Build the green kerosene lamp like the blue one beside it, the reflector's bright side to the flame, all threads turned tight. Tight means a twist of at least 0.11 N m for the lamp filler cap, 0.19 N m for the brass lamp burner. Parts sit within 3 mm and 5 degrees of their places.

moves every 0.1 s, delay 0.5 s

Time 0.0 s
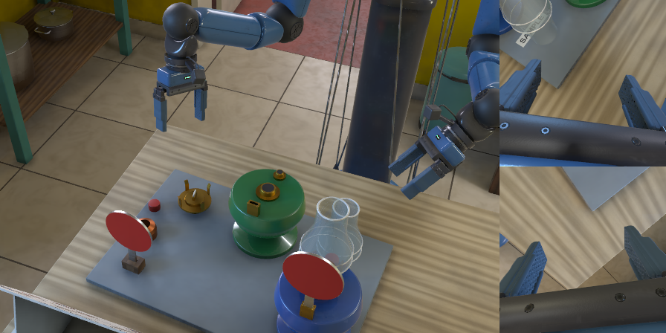C543 R470733534498597475424482438094e528704598 L585731488429566476496530595094e649707578

hold
B500498501
B499494505
B497488510
B496482515
B496475519
B495470523
B494465527
B493462531
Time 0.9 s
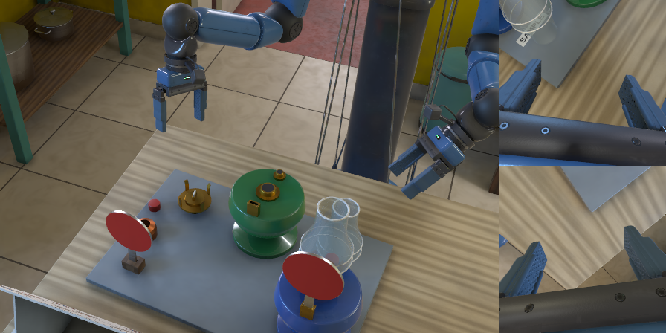C543 R470733533498597475424482437094e527704597 L586731488429566475495530595094e648707578

B493458534
B492455537
B492452539
B492450540
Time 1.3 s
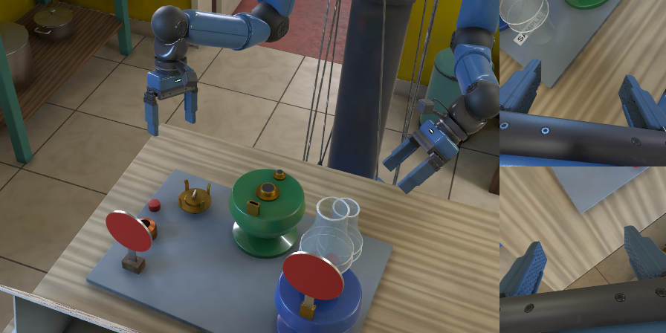C543 R464733529500597475429482431094e516704597 L582731493431566470488530595094e638707588

B492449541
B492449541
B492449540
B492450540
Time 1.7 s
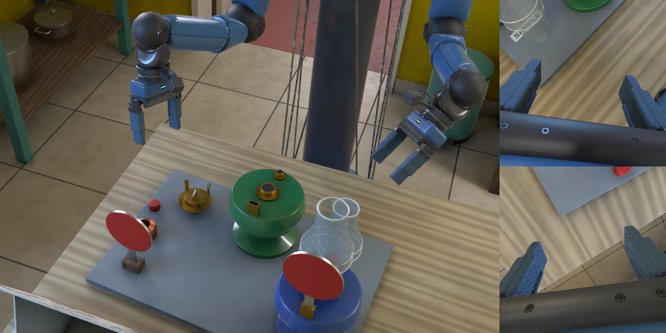C543 R457733521503597475438482424094e500704595 L578731499435566463477530593094e622707600

B492452539
B492455536
B493458534
B493462531
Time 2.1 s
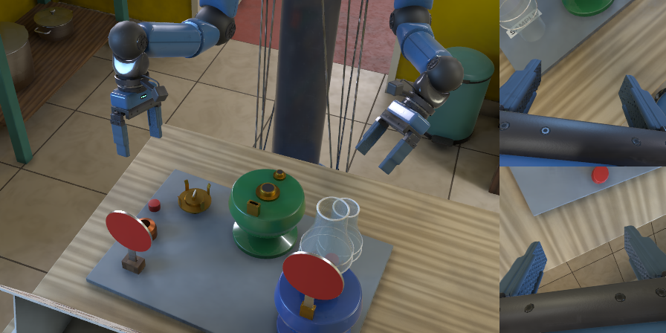C543 R448733512506597475448482417094e483704591 L572731506441566455466530589094e603707611

B494466527
B495471523
B496476520
B496481515
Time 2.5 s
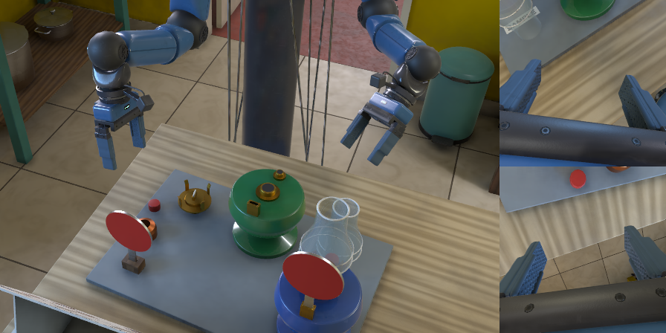C543 R442733503509597476458482411094e468704585 L566731511446566448456530584094e585707619

B497487510
B499494505
hold
hold
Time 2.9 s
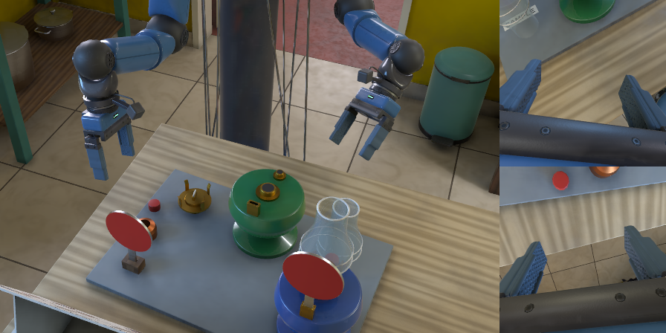C543 R439734496511597477464482408094e458704580 L561731513450566444450530581094e572707623

hold
hold
hold
hold
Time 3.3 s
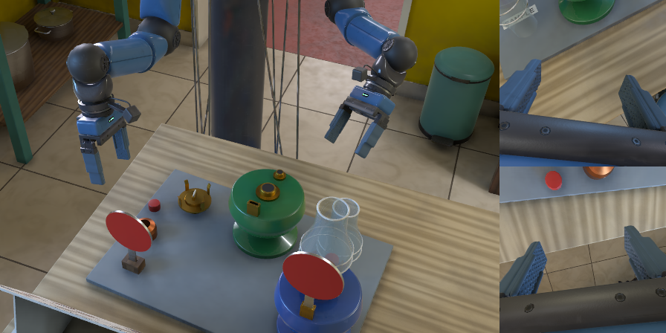C543 R438734494512597477466482408094e456704579 L560731514451567443448530580094e569707623

R504501500500494502500
R511502499500487505460
R521505498501475510460
R528508498502464513460
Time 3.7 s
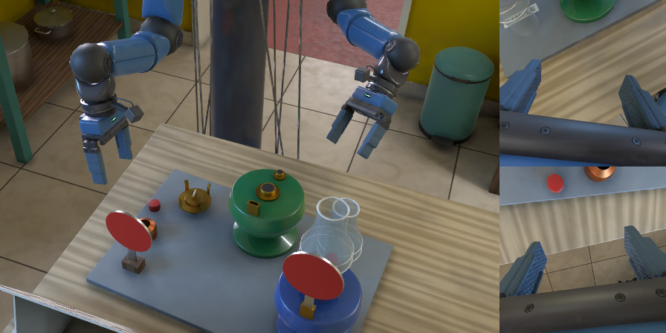C543 R439733494511597477466482408094e456704579 L561731514451566443448530580094e569707623

R533510497505457512500
R534510497508455510460
R529510498509461507470
R521510499509471504500
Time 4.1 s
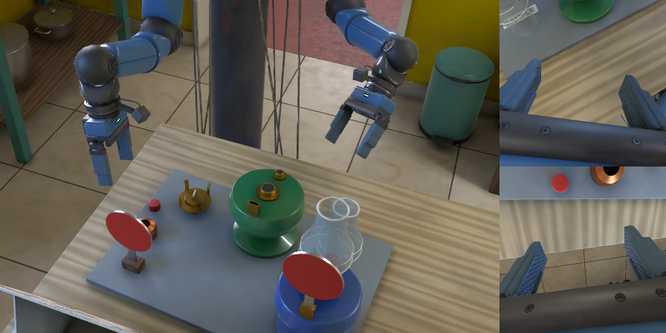C543 R442734494509597479481481404094e456704579 L560731514451566443448530580094e569707623

R512509500507482502500
R505509501503492500500
R501506501
hold
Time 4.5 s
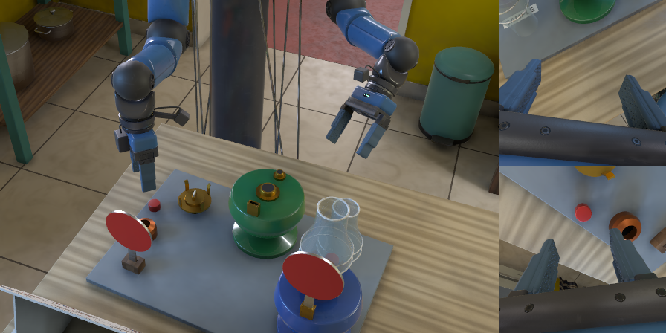C543 R457739493501600493552494415048e462703573 L561731514451566443448530580094e569707623

R500499500500500500500
hold
hold
hold
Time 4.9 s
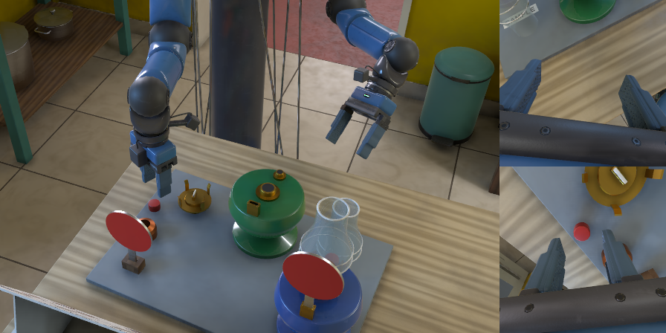C543 R461743493500600500566500425046e463702571 L561731514451566443448530580094e569707623

R497505499
R494510498
R495517498
R496521498
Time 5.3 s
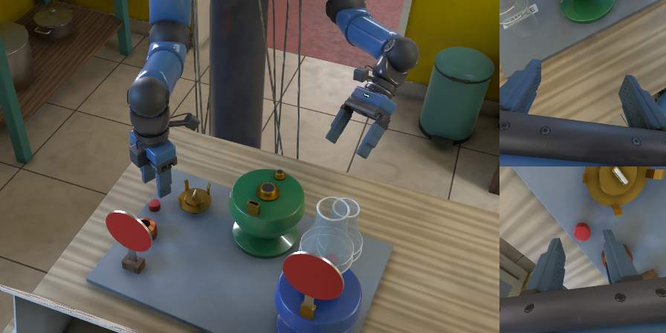C543 R461743493500600500566500425046e463702571 L561731514451566443448530580094e569707623

R498522500
R499519500
R500514500
R500509500
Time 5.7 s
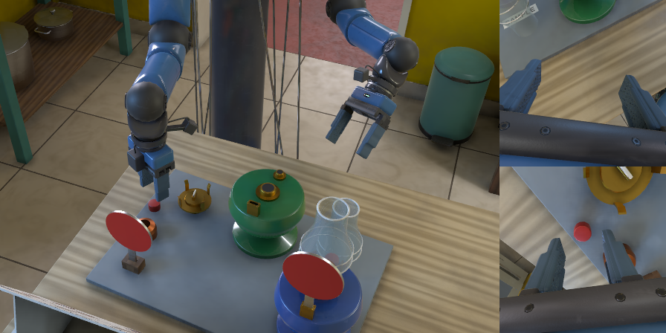C543 R459748492500600500566500425046e462702571 L561731514451566443448530580094e569707623

hold
R500501500
R500500500500500500471
hold
